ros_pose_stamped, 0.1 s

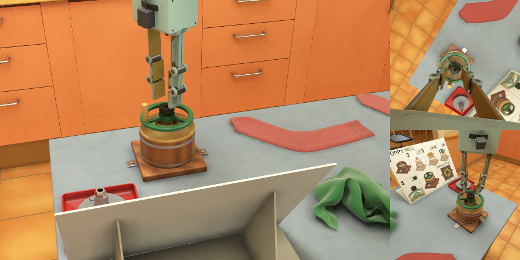R 851 419 185, 1 0 -100, -89 -46 -1, 45. Camera -110 643 706, 81 -25 -53, -29 -96 1
pose: {position: {x: 0.8513, y: 0.4191, z: 0.1855}, orientation: {x: -0.856, y: 0.518, z: -0.001, w: 0.003}}
gripper: {position: 0.0445}

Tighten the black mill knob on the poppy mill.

pose: {position: {x: 0.8443, y: 0.4160, z: 0.2185}, orientation: {x: -0.855, y: 0.517, z: -0.013, w: 0.026}}
gripper: {position: 0.0585}
